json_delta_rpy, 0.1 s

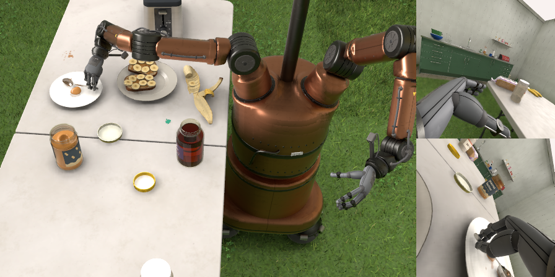R -13 -724 30, 23 -17 -96, 92 -28 27, 0, tips 13 32 104, 20 45 105, 7 46 105, -8 36 47. L 548 102 236, 8 -93 -35, -100 -6 -5, 81, tips 13 10 103, 18 -89 104, 3 -89 105, -11 -90 102. Camera 1420 -239 1399, -66 -2 -75, -6 100 3

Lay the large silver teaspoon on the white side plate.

{"right": {"grip": 0.19, "thumb": {"thumb_x": 0.8, "thumb_y": -8.2, "thumb_z": 0.1}, "index": {"index_x": 0.9, "index_y": 9.3, "index_z": 0.2}, "middle": {"middle_x": -0.5, "middle_y": 8.2, "middle_z": 0.2}, "ring": {"ring_x": 0.0, "ring_y": -1.0, "ring_z": 3.1}}}
